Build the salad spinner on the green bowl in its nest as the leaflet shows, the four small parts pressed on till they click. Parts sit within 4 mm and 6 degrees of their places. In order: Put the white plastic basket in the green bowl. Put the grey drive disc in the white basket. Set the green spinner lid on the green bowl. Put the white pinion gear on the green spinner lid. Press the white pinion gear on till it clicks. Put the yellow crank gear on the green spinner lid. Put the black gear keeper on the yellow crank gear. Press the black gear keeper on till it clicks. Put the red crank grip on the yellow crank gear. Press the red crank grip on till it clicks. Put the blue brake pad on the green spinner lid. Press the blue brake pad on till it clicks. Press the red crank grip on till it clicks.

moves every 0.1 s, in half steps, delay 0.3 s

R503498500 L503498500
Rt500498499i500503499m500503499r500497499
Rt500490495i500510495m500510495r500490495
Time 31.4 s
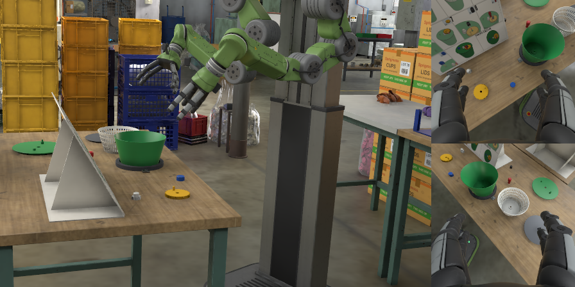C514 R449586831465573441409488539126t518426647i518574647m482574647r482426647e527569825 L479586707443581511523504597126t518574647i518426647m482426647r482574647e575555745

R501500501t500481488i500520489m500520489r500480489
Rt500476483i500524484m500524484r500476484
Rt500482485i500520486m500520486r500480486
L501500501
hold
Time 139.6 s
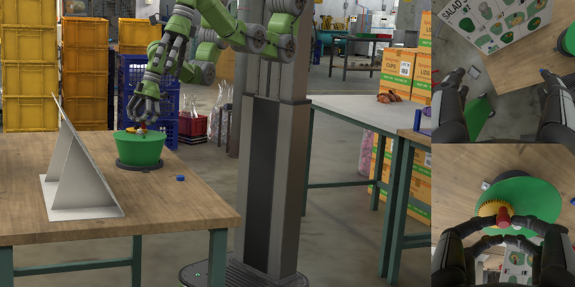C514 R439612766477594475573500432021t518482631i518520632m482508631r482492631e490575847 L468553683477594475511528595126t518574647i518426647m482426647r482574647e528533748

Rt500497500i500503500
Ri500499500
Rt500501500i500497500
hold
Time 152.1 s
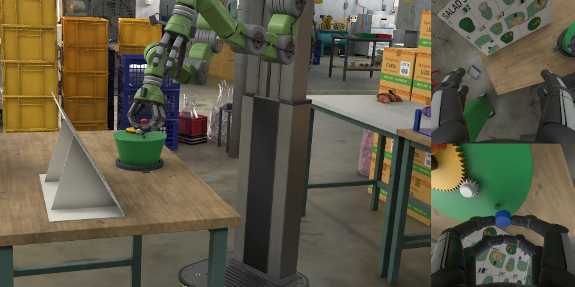C514 R445613740486594469591500459020t518483631i518519630m482506630r482495631e483572828 L468553683477594475511528595126t518574647i518426647m482426647r482574647e528534747

R500508503
R501508501
R500508500
R500508503
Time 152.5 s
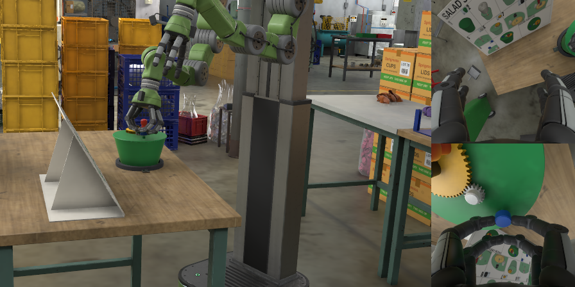C514 R444616741486594468591499459020t518483631i518519630m482506630r482495631e483574830 L468553683477594475511528595126t518574647i518426647m482426647r482574647e528534747

R500506503
R501504501
R501502501
hold
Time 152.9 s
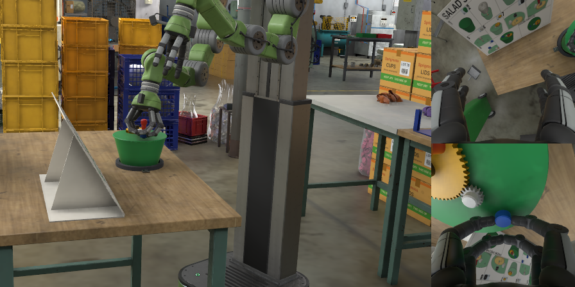C514 R444618741486594468591499459020t518483631i518519630m482506630r482495631e484574830 L468553683477594475511528595126t518574647i518426647m482426647r482574647e528534747

R504500502
hold
hold
hold
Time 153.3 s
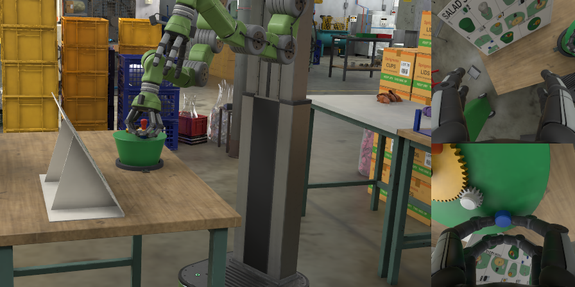C514 R444618741486594468591499459020t518483631i518519630m482506630r482495631e484574830 L468553683477594475511528595126t518574647i518426647m482426647r482574647e528534747

hold
hold
R501498501
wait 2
Rt500504498i500494498m500494497r500506497
Rt500500499i500499500m500499500r500501500
Rt500499500i500501500m500501500r500499500
Rt500498500i500501500m500502500r500498500
R501500501t500498500i500502500m500502500r500498500
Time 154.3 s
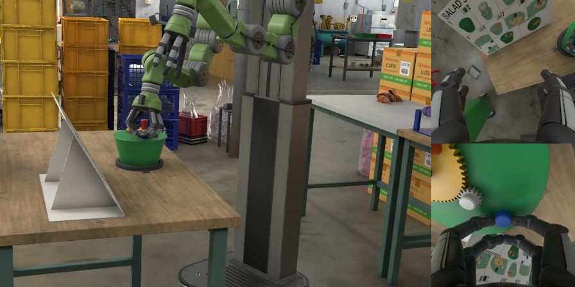C514 R444618740486594468591499459020t518482631i518519630m482506631r482494631e484574830 L468553683477594475511528595126t518574647i518426647m482426647r482574647e528534747

Rt500497500i500503500m500503500r500497500
Rt500492500i500509499m500512499r500488499
Ri500509500m500516500r500484500
Rt500496500i500505500m500514500r500486500
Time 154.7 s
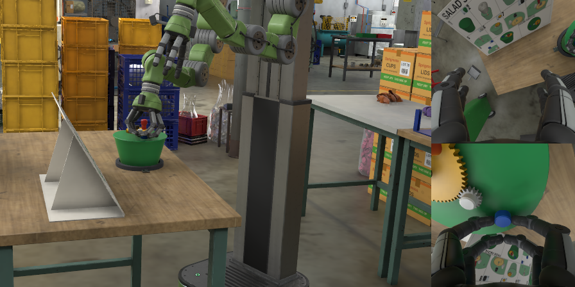C514 R445618740486594468591499459025t518480631i518521631m482508631r482492631e484574830 L468553683477594475511528595126t518574647i518426647m482426647r482574647e528534747

Rt500501500i500500501
Ri500497500
Ri500496500
R501494501
